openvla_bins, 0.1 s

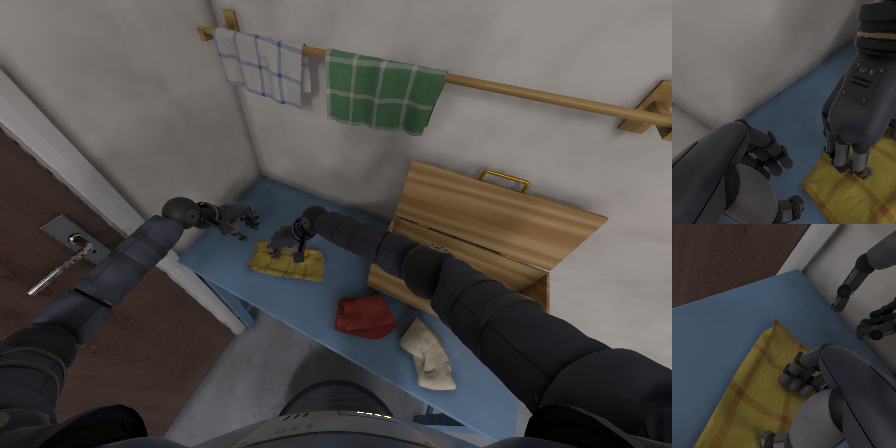R -154 105 804, 2 62 79, -98 -15 14, 52, tips 15 13 124, 21 81 126, 4 80 125, -13 81 122, -28 83 110. L -261 23 763, 10 61 79, -45 73 -51, 30, tips 15 -24 124, 21 -69 125, 4 -69 125, -13 -70 122, -28 -71 109. Base. Head 0 52. Camera 719, 0 -61 -79

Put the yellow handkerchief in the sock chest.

128 128 128 128 128 128 139 128 128 128 128 128 128 128 128 128 128 128 128 128 128 128 128 128 128 128 128 128 79 128 128 128 128 128 128 128 128 128 128 128 128 128 128 128 128 128 128 128 128
